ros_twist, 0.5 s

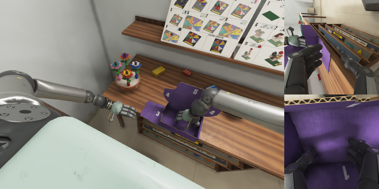R 508 -89 781, 8 2 -100, 1 100 2, 82, tips 0 -50 145, 23 48 146, 0 49 147, -23 49 147. L 397 246 785, 20 -85 -49, -1 49 -87, 47, tips 0 33 145, 23 -31 147, 0 -31 147, -23 -32 147. Base. Camera 117 34 1501, 53 26 -81, 44 -90 0

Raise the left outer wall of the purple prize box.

right_twist: {linear: {x: 0.000, y: 0.000, z: 0.000}, angular: {x: 0.00, y: 0.00, z: 0.00}}
right_gripper: {position: 0.082}
right_thumb: {thumb_x: 0.000, thumb_y: 0.000, thumb_z: 0.000}
right_index: {index_x: 0.000, index_y: 0.003, index_z: 0.002}
right_middle: {middle_x: 0.000, middle_y: 0.000, middle_z: 0.000}
right_ring: {ring_x: 0.000, ring_y: 0.000, ring_z: 0.000}
left_twist: {linear: {x: 0.012, y: -0.069, z: -0.129}, angular: {x: -0.24, y: 0.01, z: 0.00}}
left_gripper: {position: 0.046}
left_thumb: {thumb_x: 0.000, thumb_y: 0.009, thumb_z: 0.002}
left_index: {index_x: 0.000, index_y: -0.002, index_z: 0.002}
left_middle: {middle_x: 0.000, middle_y: -0.004, middle_z: 0.002}
left_ring: {ring_x: 0.000, ring_y: -0.003, ring_z: 0.002}
cmd_vel: {linear: {x: 0.000, y: 0.000}, angular: {z: 0.000}}
